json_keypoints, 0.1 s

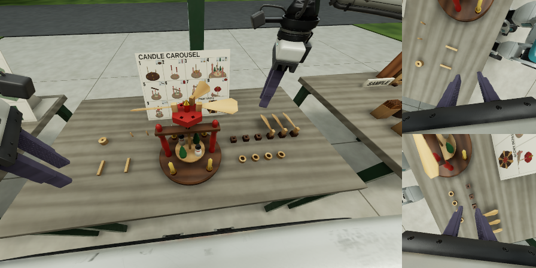R 478 -244 234, -2 1 -100, 91 -42 -2, 34. L 300 300 206, 0 0 -100, -86 -50 0, 45. Base. Head -6 52. Camera 145 -7 501, 62 -6 -78, -10 -100 0
{"right": {"points": [480.2, -244.9, 353.7, 453.6, -232.9, 234.2, 502.5, -255.6, 233.2]}, "left": {"points": [300.3, 299.7, 326.2, 271.7, 283.4, 206.3, 328.2, 316.2, 206.2]}, "base": [0.0, 0.0, 0.000], "head": [-0.098, 0.900]}

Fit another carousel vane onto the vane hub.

{"right": {"points": [483.6, -289.3, 323.3, 461.4, -271.6, 203.6, 502.2, -306.8, 203.0]}, "left": {"points": [300.2, 299.4, 326.5, 271.6, 283.3, 206.5, 328.1, 316.1, 206.5]}}
